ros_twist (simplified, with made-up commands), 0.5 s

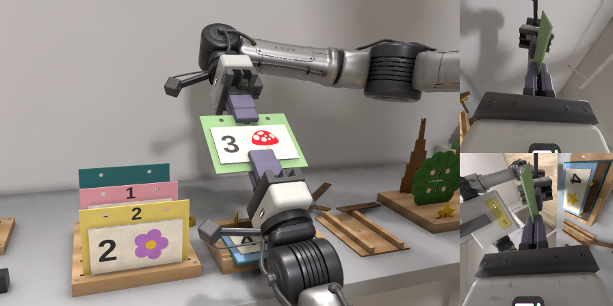R 545 -135 216, -66 48 -57, 46 -34 -82, 1. L 486 -91 166, 66 -48 57, -46 34 82, 4. Base. Camera 212 406 343, 53 -80 -28, -83 -56 4

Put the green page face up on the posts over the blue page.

right_twist: {linear: {x: 0.011, y: -0.008, z: 0.009}, angular: {x: 0.00, y: 0.00, z: 0.00}}
right_gripper: {position: 0.050}
left_twist: {linear: {x: 0.000, y: 0.000, z: 0.000}, angular: {x: 0.00, y: 0.00, z: 0.00}}
left_gripper: {position: 0.000}
cmd_vel: {linear: {x: 0.000, y: 0.000}, angular: {z: 0.000}}
